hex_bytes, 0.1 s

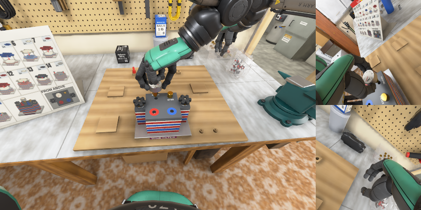R 287 250 554, 0 100 0, -6 0 100, 22, tips 15 28 125, 24 66 126, 6 66 125, -10 40 66, -21 39 60. L -6 222 276, -11 99 -4, 99 11 6, 32, tips 16 -25 124, 24 -72 125, 6 -72 125, -10 -43 56, -22 -42 51. Base. Head 3 44. Camera 394, 0 75 66, 100 0 0

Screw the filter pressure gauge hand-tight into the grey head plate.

800800800800800800C36800800800800800800800800800800800800800800800800800800800800800D20800800800800800800800800800800800800800800800800800800800800
